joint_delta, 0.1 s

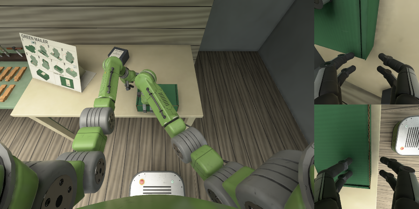R joints -31 6 46 51 36 -118 -109, 525 48 885, 13 0 -99, -99 1 -13, 65, tips 19 -41 146, 18 40 146, -18 40 146, -18 -45 146. L joints 2 19 43 29 46 -86 -66, 687 130 884, 32 -34 -89, 0 93 -36, 56, tips 18 35 146, 18 -37 146, -18 -35 146, -18 35 147. Torso joints 758. Base. Head 0 59. Camera 100 0 1591, 51 0 -86, 0 -100 0

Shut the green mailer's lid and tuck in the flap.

R496501488502483517493499t500501500i500500500m500500500r500503500 L498502494499494504496484t500500500i500505500m500500500r500500500 B500500500
